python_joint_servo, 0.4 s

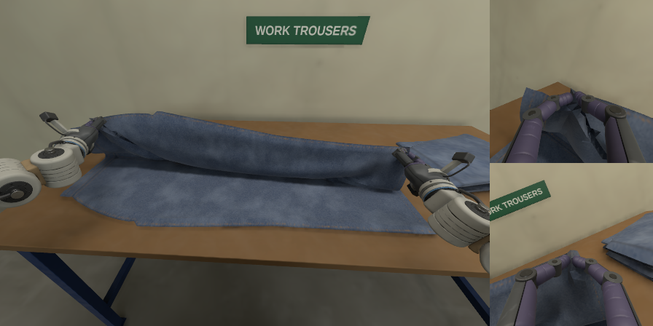R joints 100 58 -135 108 52 -55 -171, 607 -406 943, 98 -17 -1, -16 -90 -41, 0, tips 0 -9 143, 0 7 143. L joints 105 60 -124 93 19 -53 -148, 657 495 985, 94 35 -1, 32 -85 41, 0, tips 0 11 145, 0 -5 144. Torso joints 351. Base. Head 3 35. Camera 128 5 1236, 81 5 -58, 6 -100 0
right.servo_j([1.751, 1.012, -2.360, 1.891, 0.904, -0.961, -2.984])
right.gripper.move(0.000)
right.move_thumb(0.000, -0.009, 0.143)
right.move_index(0.000, 0.007, 0.143)
left.servo_j([1.841, 1.041, -2.173, 1.628, 0.337, -0.924, -2.591])
left.gripper.move(0.000)
left.move_thumb(0.000, 0.011, 0.145)
left.move_index(0.000, -0.005, 0.144)
torso.move(0.351)
base.move(0.000, 0.000, 0.000)
head.move(0.058, 0.619)

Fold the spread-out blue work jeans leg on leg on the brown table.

right.servo_j([1.756, 0.971, -2.478, 1.893, 1.079, -0.980, -3.033])
right.move_thumb(0.000, 0.017, 0.127)
right.move_index(0.000, -0.029, 0.116)
left.servo_j([1.821, 1.065, -2.232, 1.676, 0.475, -0.949, -2.654])
left.move_thumb(0.000, -0.021, 0.124)
left.move_index(0.000, 0.033, 0.114)
torso.move(0.353)
head.move(0.058, 0.620)
